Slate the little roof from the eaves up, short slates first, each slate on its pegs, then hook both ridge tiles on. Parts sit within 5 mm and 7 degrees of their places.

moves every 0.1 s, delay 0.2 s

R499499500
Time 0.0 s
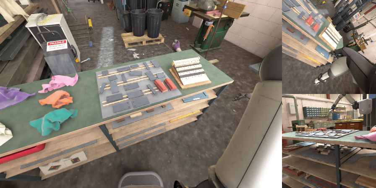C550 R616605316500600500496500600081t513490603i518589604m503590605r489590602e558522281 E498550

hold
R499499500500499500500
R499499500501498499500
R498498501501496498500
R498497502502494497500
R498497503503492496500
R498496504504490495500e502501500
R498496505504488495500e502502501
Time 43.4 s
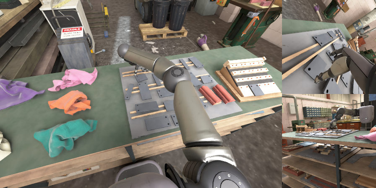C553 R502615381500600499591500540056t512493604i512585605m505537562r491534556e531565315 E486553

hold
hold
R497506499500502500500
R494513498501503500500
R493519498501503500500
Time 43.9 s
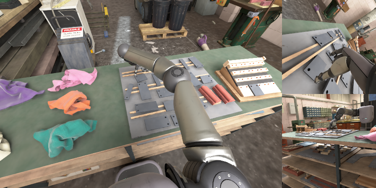C553 R502615381500600499591500540056t512493604i512585605m505537562r491534556e531565315 E486553

R495521498
R498518499
R499514499
R500510499
R500506499
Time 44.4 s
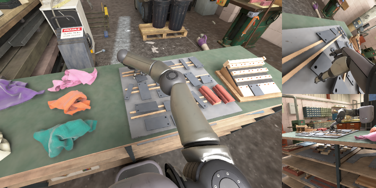C553 R500623381500600500593500538056t512493604i512585605m505537562r491534556e528569315 E486553

R500503499
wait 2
Ri501500500
hold
Rt500506500i500493501
hold
Ri500493500
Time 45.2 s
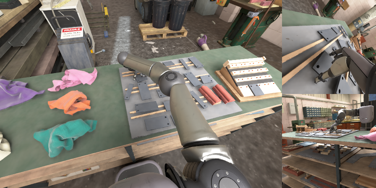C553 R500625381500600500593500538056t512493604i513585605m505537562r491534556e528570315 E486553

R499500499t500505500i500494500
Rt500506500i500494500
Rt500504501i500496501
Rt501509501i501492501m500500498r500500498
Rt501512501i501488501m500500497
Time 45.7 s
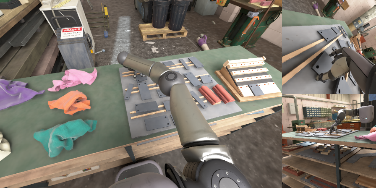C553 R500625381500600500593500538048t512498604i512580605m505537562r491534556e528570315 E486553

Ri501488501r500500497
Rt500512501i500487501m500500497
Rt500512501m500500497r500500498
hold
Rm500500497r500500498
hold
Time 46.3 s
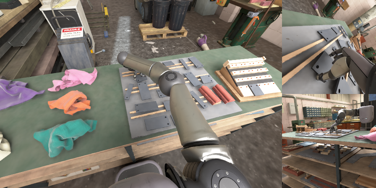C553 R500625381500600500593500538047t512499604i512579605m505537558r491534552e528570315 E486553

hold
R500499499i501488501m500500498r500501498
R500497499
R500494499
R500490499m500501498r500501498
R499486499
R499486499
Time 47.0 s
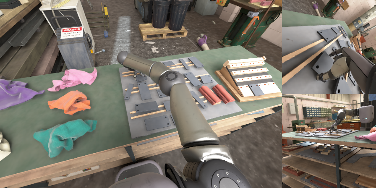C553 R500624381500600500593500538047t512499604i513579605m505537554r491535549e528570315 E486553

R499489499
hold
hold
hold
hold
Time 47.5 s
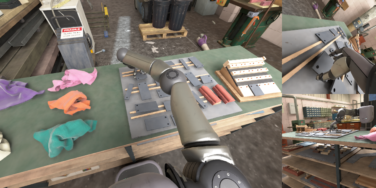C553 R500620381500600500593500538047t512499604i513579605m505538552r491535547e528568315 E486553

R500493498500498500500
R500487497500496500500
R501483496500491500500e517492501
R500482494500487501500
R501483493500482501500
R501484492499478501500
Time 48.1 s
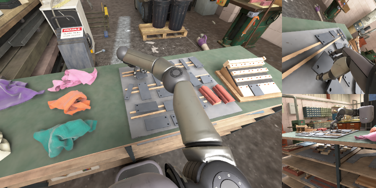C553 R500617380500600500590500543047t512499604i513579605m505538552r491535547e530566315 E486553

R501487491499476501500
R500489490499475501500
R500491490499475501500
R500491489499475501500e531497495
R501492489499475501500t501512501r500501499e531498494
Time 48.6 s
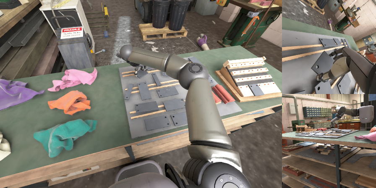C553 R500611377498600499569502572047t512499604i513579605m505538552r491535547e545560314 E486553

R501492488499475501500
R501493488499475501500
R501493487499475500500
R501494486499475500500
R501494486499475500500
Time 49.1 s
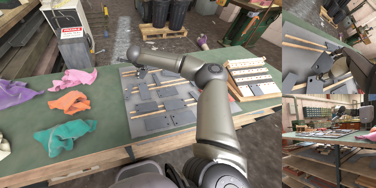C553 R501609373498600497542504591047t513499605i513579605m505538552r491536547e555559312 E486553

R501494485499475500500e524502491
R501495485498476500500e523504491
R501495484498476500500
R501495484499475500500
R501495483499475500500
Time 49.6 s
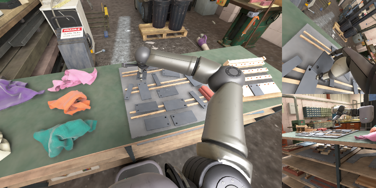C553 R502607367500600494507506600047t513499605i513579605m505538552r491536546e565559308 E486553

R501496483499475500500
R501496482498475500500
R501496482499475500500
R501496482499475500500
R501497481499475500500e516506490
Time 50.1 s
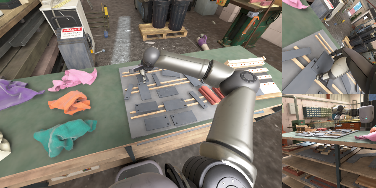C553 R502606360502600493471508596047t513499605i513579605m505538552r491536546e573560304 E486553

R501497481499475499500e513507492
R501498481499475499500
R501498481499475499500
R501498480499475499500
R501497480499475499500
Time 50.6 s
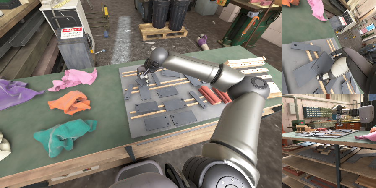C553 R503605353506600493439509579047t513499605i513579605m505538552r491536546e579562300 E486553

R501498480499475499500
R501498480499475499500
R501498480499475499500
R502498480499475499500
R502498479499475499500
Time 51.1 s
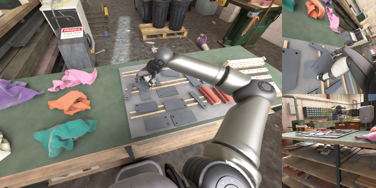C553 R504605344510599494414511549047t513499605i513579605m505538552r491536546e583563297 E486553

R501498479499475499500e503505498
R501499480500475498500e502506499
R501499480500475498500
R501499480500475498500
R501498480500475499500
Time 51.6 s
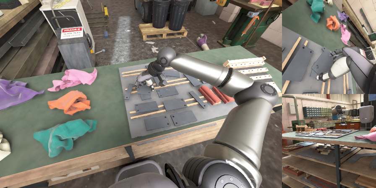C553 R505604337513599497403513519047t513499605i513579605m505538552r491536546e584564296 E486553

R501499480500475499500
R502499481500475499500
R502500481500475498500
R501500481500475498500
R501500481500475498500
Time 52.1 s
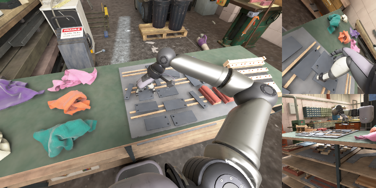C553 R506604329514599503403515483047t513499605i513579605m505538552r491536546e584565297 E486553

R501499482500475499500
R501499482500475499500
R501499483500475499500e496502504
R501500483501476499500e496503504
R501500484501476499500e496503504
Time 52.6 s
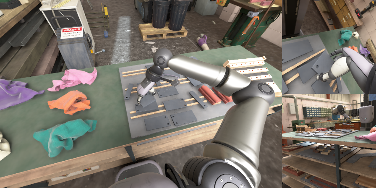C553 R507604322514599508415516449047t513499605i513579605m505538552r491536546e583564298 E486553

R501500484501475499500e494501505
R501500485501475499500e494501505
R501500485501475499500
R502500486501475499500
R502500486501475499500
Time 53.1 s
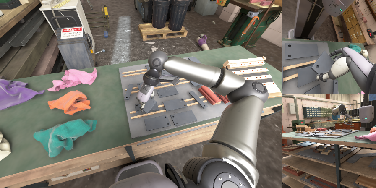C553 R507605316511598514439518423047t513499605i513579605m505538552r491536546e581565300 E486553

R501500487501475499500
R501500488501475499500
R501500489501475499500
R501500490501477499500
R500500493501483499500
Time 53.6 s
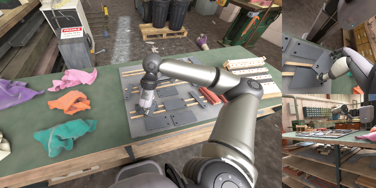C553 R508605310506598520474520406047t513499605i513579605m505538552r491536546e578565302 E486553

hold
hold
hold
hold
hold
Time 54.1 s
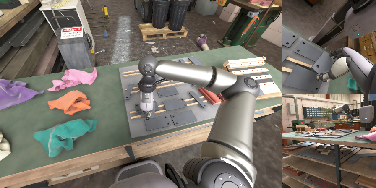C553 R508605309503598521489521403047t513499605i513579605m505538552r491536546e576564303 E486553

hold
R499500499
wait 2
R500500496501492500500e500504501
R500500493501484500500
R501501491501480500500
R500501492501481500500
R501502493501485500500
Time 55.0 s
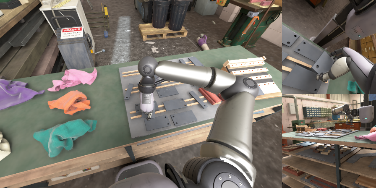C553 R508606308502598522495522403047t513499605i513579605m505538552r491536546e576565303 E486553

R500503494500489500500
R500502496500494500500
hold
hold
hold
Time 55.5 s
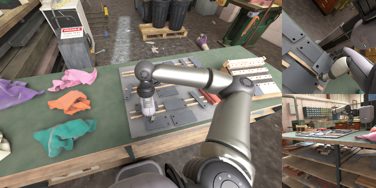C553 R509607306497597522516522404047t513499605i513579605m505538552r491536546e575565304 E486553

B500498500
B500494500
B500488500
B500481499
B500474499
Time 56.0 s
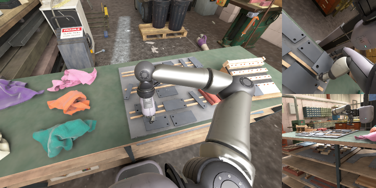C553 R509607306497597522516523404047t513499605i513579605m505538552r491536546e575565304 E486553

B500468499
B500462499
B500457499
B501452499
B501447499
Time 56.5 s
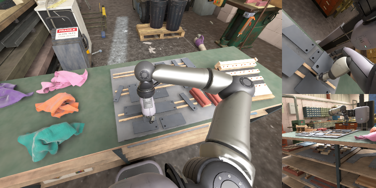C553 R509607306497597522516523404047t513499605i513579605m505538552r491536546e573565304 E486553

B500442499
B500437499
B500434498
B500431498
B500429498
